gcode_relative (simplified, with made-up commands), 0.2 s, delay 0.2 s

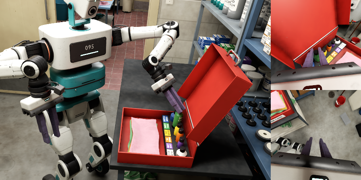R 434 -351 177, 17 3 -98, 21 -98 0, 32. L 580 211 143, 74 14 -66, 18 -98 0, 21. Base. Camera 1078 -620 780, -60 62 -51, 68 73 9

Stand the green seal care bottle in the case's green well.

T2 G91 G1 X0.1 Y0.0 Z-1.8 A0.0 B0.0 C0.0 S15.4
